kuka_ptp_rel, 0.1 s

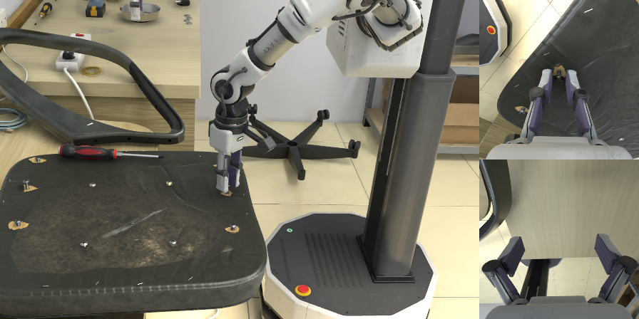R joints 127 0 67 0 -60 0, 679 -248 239, 0 0 -100, 0 -100 0, 96. L joints 142 51 114 -73 -40 165, 438 466 103, 0 0 -100, 71 70 0, 20. Torso joints 599. Camera 516 1561 767, -8 -87 -49, -100 6 5

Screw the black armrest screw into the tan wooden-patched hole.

R: PTP_REL {A1 0.04, A2 -0.01, A3 0.06, A4 0.00, A5 0.03, A6 0.01}
L: PTP_REL {A1 0.49, A2 0.55, A3 0.52, A4 -1.38, A5 -0.26, A6 -11.27}
L: GRIP(7.1)
